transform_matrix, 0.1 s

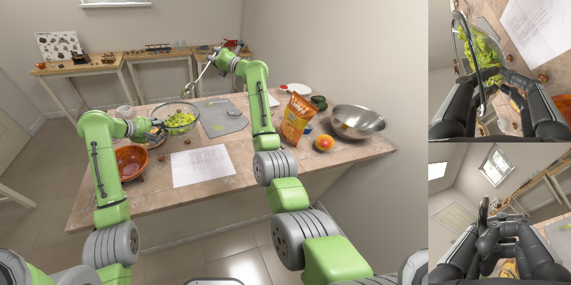R 849 19 432, 79 61 -1, 45 -59 -67, 0, tips 20 26 116, 18 -12 78, -18 -15 81, -18 19 115. L 620 216 210, 66 -40 -64, -55 33 -77, 0, tips 19 5 145, 18 -10 147, -18 -11 147, -18 8 146. Base. Head 0 45. Camera 120 1 647, 71 0 -71, 0 -100 0
right matrix: 0.415 0.448 0.792 0.849 -0.531 -0.587 0.611 0.019 0.738 -0.674 -0.005 0.432; gripper: 0.000; thumb: 0.020 0.026 0.116; index: 0.018 -0.012 0.078; middle: -0.018 -0.015 0.081; ring: -0.018 0.019 0.115
left matrix: -0.517 -0.550 0.655 0.620 -0.856 0.331 -0.398 0.216 0.002 -0.767 -0.642 0.210; gripper: 0.000; thumb: 0.019 0.005 0.145; index: 0.018 -0.010 0.147; middle: -0.018 -0.011 0.147; ring: -0.018 0.008 0.146
base: 0.000 0.000 0.000
head: 0.000 0.780

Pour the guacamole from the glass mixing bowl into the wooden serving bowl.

right matrix: 0.412 0.449 0.793 0.847 -0.534 -0.587 0.609 0.020 0.739 -0.674 -0.002 0.433; thumb: 0.020 0.032 0.106; index: 0.018 -0.017 0.079; middle: -0.018 -0.017 0.086; ring: -0.018 0.026 0.102
left matrix: -0.519 -0.526 0.674 0.617 -0.855 0.314 -0.413 0.217 0.005 -0.790 -0.613 0.215; thumb: 0.018 -0.024 0.126; index: 0.018 0.033 0.114; middle: -0.018 0.031 0.116; ring: -0.018 -0.034 0.114
